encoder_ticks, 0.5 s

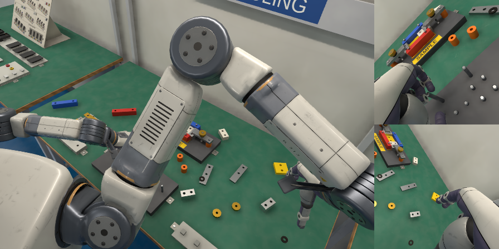R joints 143 19 76 109 -107 -93 -131, 193 -595 325, 0 0 -100, 100 0 0, 96, tips 15 -12 123, 23 106 124, 6 106 125, -10 40 66, -21 39 60. L joints 65 13 -85 111 37 -75 56, 434 -116 65, 0 0 -100, -75 66 -1, 22, tips 17 -21 106, 16 -73 108, 6 -44 73, -10 -40 64, -22 -39 59. Torso joints 665. Base. Camera -131 -368 832, 71 6 -70, 13 -99 4
3675,2267,2915,3290,831,992,561,96,15,-12,123,23,106,124,6,106,125,-10,40,66,-21,39,60,2791,2199,1077,3310,2464,1192,2686,22,17,-21,106,16,-73,108,6,-44,73,-10,-40,64,-22,-39,59,665,0,0,2048

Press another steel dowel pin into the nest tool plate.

3672,2267,2918,3288,833,994,564,96,15,-12,123,23,106,124,6,106,125,-10,40,67,-21,39,60,2759,2202,1057,3286,2431,1225,2682,22,17,-22,106,17,-73,107,6,-43,75,-10,-40,66,-21,-39,59,665,0,0,2048
